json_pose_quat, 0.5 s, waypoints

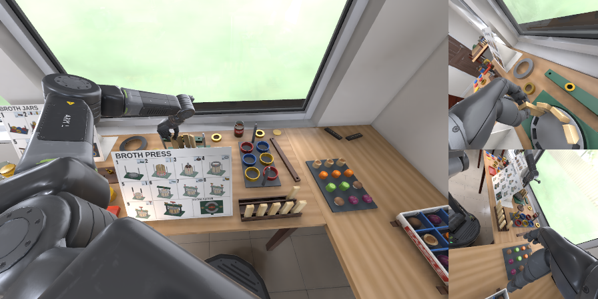R 448 -399 385, 0 0 -100, 17 99 0, 96, tips 15 -12 123, 21 106 124, 4 106 125, -13 107 122, -28 104 102. L 444 512 149, -1 0 -100, 22 -98 0, 7, tips 15 -35 124, 23 -57 125, 6 -58 125, -10 -42 56, -22 -42 51. Base. Head 27 48. Camera 63 36 685, 59 31 -75, 46 -89 0
{"right": {"position": [0.448, -0.399, 0.385], "rotation": [0.000, 0.085, 0.996, 0.000], "gripper": 0.096, "thumb": [0.015, -0.012, 0.123], "index": [0.021, 0.106, 0.124], "middle": [0.004, 0.106, 0.125], "ring": [-0.013, 0.107, 0.122], "little": [-0.028, 0.104, 0.102]}, "left": {"position": [0.444, 0.512, 0.149], "rotation": [0.001, 0.994, 0.109, -0.004], "gripper": 0.007, "thumb": [0.015, -0.035, 0.124], "index": [0.023, -0.057, 0.125], "middle": [0.006, -0.058, 0.125], "ring": [-0.010, -0.042, 0.056], "little": [-0.022, -0.042, 0.051]}, "base": [0.000, 0.000, 0.000], "head": [0.474, 0.839]}

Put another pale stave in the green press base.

{"left": {"position": [0.445, 0.513, 0.145], "rotation": [-0.001, 0.993, 0.114, 0.000], "gripper": 0.000, "thumb": [0.015, -0.047, 0.120], "index": [0.022, -0.050, 0.122], "middle": [0.006, -0.053, 0.123], "ring": [-0.010, -0.043, 0.056]}}
